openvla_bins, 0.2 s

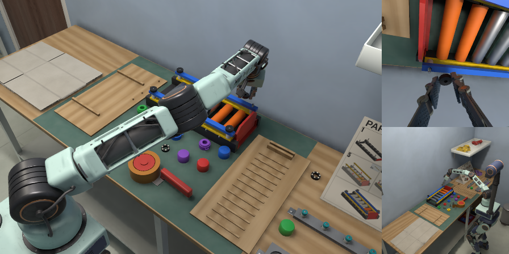R 207 -126 1245, 6 33 94, -98 -15 12, 28. Base. Camera 924, 2 -71 -70

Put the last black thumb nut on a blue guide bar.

128 128 128 128 128 128 0 128 111 128
